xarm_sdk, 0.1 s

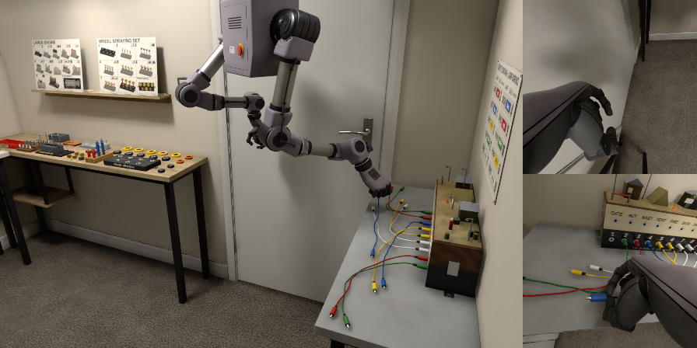R 369 -280 49, 31 25 -92, 27 -95 -17, 0, tips 15 37 108, 21 51 110, 5 45 64, -12 42 57, -28 40 52. L 90 280 138, -48 3 -87, -87 1 48, 10, tips 15 -29 108, 22 -64 110, 5 -44 74, -11 -40 66, -27 -38 59. Base. Camera -588 -1284 646, 39 85 -35, 91 -42 -3
right.set_servo_cartesian([368.7, -280.0, 48.9, -169.5, -21.2, 11.9])
right.set_gripper_position(0)
right.move_thumb(14.6, 36.8, 108.1)
right.move_index(21.2, 51.1, 109.7)
right.move_middle(5.0, 44.5, 63.8)
right.move_ring(-11.7, 42.4, 57.1)
right.move_little(-27.6, 39.6, 51.9)
left.set_servo_cartesian([90.0, 280.3, 138.4, 151.0, 1.3, -91.6])
left.set_gripper_position(90)
left.move_thumb(15.2, -28.9, 108.3)
left.move_index(22.4, -64.4, 110.2)
left.move_middle(5.0, -43.8, 74.3)
left.move_ring(-11.3, -40.4, 66.0)
left.move_little(-27.1, -37.7, 59.2)
base.move(0.0, 0.0, 0.0)

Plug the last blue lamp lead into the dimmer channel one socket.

right.set_servo_cartesian([373.2, -293.0, 51.4, -168.0, -19.1, -4.0])
right.set_gripper_position(3)
right.move_thumb(16.6, 44.3, 104.7)
right.move_index(20.7, 43.6, 105.2)
right.move_middle(5.0, 44.5, 62.8)
right.move_ring(-11.7, 42.4, 56.1)
right.move_little(-27.6, 39.6, 50.9)
left.set_servo_cartesian([90.2, 280.0, 138.1, 151.0, 1.3, -91.6])
left.set_gripper_position(93)
left.move_thumb(14.5, -28.7, 108.6)
left.move_index(22.7, -64.4, 110.2)
left.move_middle(5.0, -43.8, 74.4)
left.move_ring(-11.5, -40.6, 65.8)
left.move_little(-27.1, -37.7, 59.1)
base.move(-0.1, -0.1, 0.0)
